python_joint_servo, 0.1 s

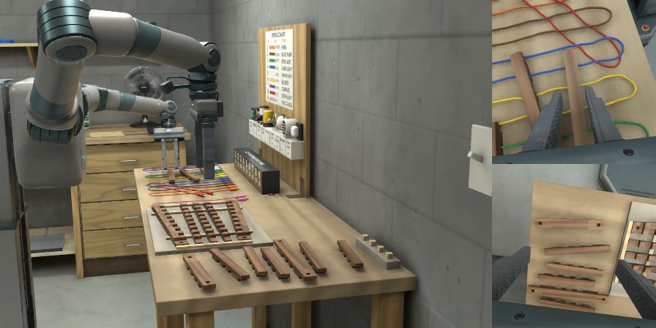R joints -12 120 18 123 -63 77 -142, 429 -421 264, 0 0 -100, 0 100 0, 128. L joints 79 85 -92 66 -57 90 -116, 436 676 57, -2 -50 -86, -100 5 -1, 34. Torso joints 712. Base. Camera 237 -1828 550, 20 96 -19, 98 -21 -1
right.servo_j([-0.206, 2.101, 0.310, 2.148, -1.091, 1.351, -2.480])
right.gripper.move(0.128)
left.servo_j([1.376, 1.480, -1.608, 1.144, -1.003, 1.567, -2.024])
left.gripper.move(0.034)
torso.move(0.712)
base.move(0.000, 0.000, 0.000)

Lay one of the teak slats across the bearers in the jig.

left.servo_j([1.365, 1.476, -1.613, 1.140, -0.997, 1.554, -2.032])
